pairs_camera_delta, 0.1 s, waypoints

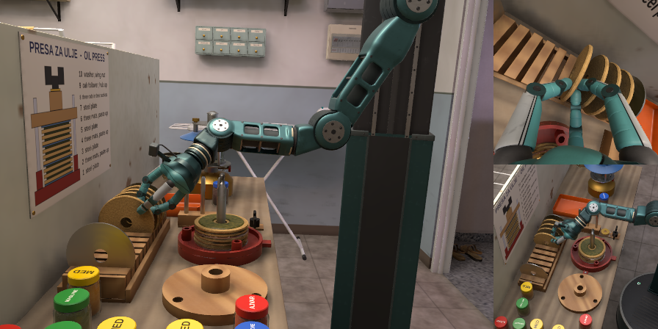R -233 96 965, -74 67 11, -1 -18 98, 9, tips 0 -16 153, 10 6 152, -11 6 151. Base. Camera 374, 4 -98 -20

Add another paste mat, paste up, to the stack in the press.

position x=+1 y=-1 z=+0 rotation rx=+0.0 ry=-0.1 rz=+0.0 grip=-9 thumb thumb_x=+0 thumb_y=+17 thumb_z=-9 index index_x=-15 index_y=-9 index_z=-11 middle middle_x=+17 middle_y=-10 middle_z=-10 | base forward=+0 left=+0 turn_left=+0.0
